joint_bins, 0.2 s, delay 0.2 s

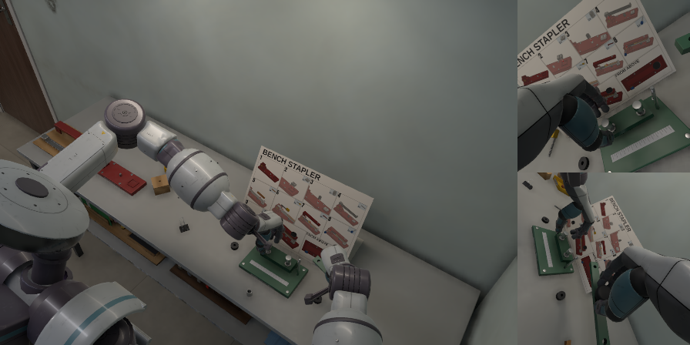R joints 114 94 -83 119 90 -44 -22, 628 -471 189, 26 -13 -96, 73 67 11, 28, tips 22 33 153, 34 82 154, 9 81 154. L joints 129 7 -108 105 55 -78 105, 668 -212 93, 1 0 -100, -100 2 -1, 40, tips 21 -28 153, 34 -88 154, 9 -88 155. Torso joints 392. Base. Camera -37 -653 1250, 58 40 -71, 58 -82 1

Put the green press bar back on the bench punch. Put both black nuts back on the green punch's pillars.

131 110 125 125 135 118 132 28 127 129 127 128 128 128 128 128 128 130 131 131 132 134 118 137 86 128 128 128 128 128 128 128 128 128 132 128 128 128
